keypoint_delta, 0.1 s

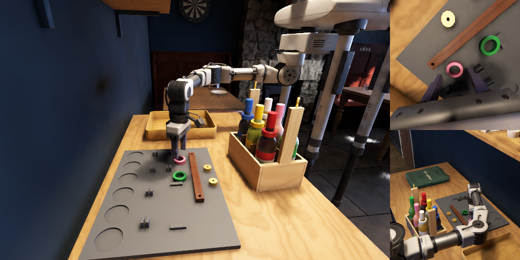R -51 365 638, -1 100 0, -34 0 -94, 60. Base. Camera 427, 1 40 92, 100 -2 0

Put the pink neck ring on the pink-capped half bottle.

R501511500 B500500500
